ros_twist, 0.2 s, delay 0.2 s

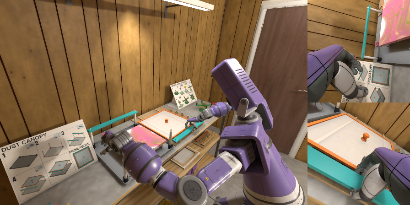R 463 -273 902, 8 9 -99, 99 -13 7, 35, tips 15 21 124, 23 71 125, 6 71 125, -10 41 58. L 603 483 1135, 59 32 -74, -64 74 -19, 38, tips 15 -20 125, 24 -73 126, 7 -73 125, -10 -40 66. Base. Camera 50 816 1644, 55 -74 -40, -80 -60 1

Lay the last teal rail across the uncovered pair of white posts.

right_twist: {linear: {x: 0.002, y: -0.005, z: 0.152}, angular: {x: 0.00, y: 0.00, z: 0.00}}
right_gripper: {position: 0.020}
right_thumb: {thumb_x: 0.000, thumb_y: 0.000, thumb_z: 0.000}
right_index: {index_x: 0.000, index_y: 0.000, index_z: 0.000}
right_middle: {middle_x: 0.000, middle_y: 0.000, middle_z: 0.000}
right_ring: {ring_x: 0.000, ring_y: 0.000, ring_z: 0.000}
left_twist: {linear: {x: 0.000, y: 0.000, z: 0.000}, angular: {x: 0.00, y: 0.00, z: 0.00}}
left_gripper: {position: 0.038}
left_thumb: {thumb_x: 0.000, thumb_y: 0.000, thumb_z: 0.000}
left_index: {index_x: 0.000, index_y: 0.000, index_z: 0.000}
left_middle: {middle_x: 0.000, middle_y: 0.000, middle_z: 0.000}
left_ring: {ring_x: 0.000, ring_y: 0.000, ring_z: 0.000}
cmd_vel: {linear: {x: 0.000, y: 0.000}, angular: {z: 0.00}}
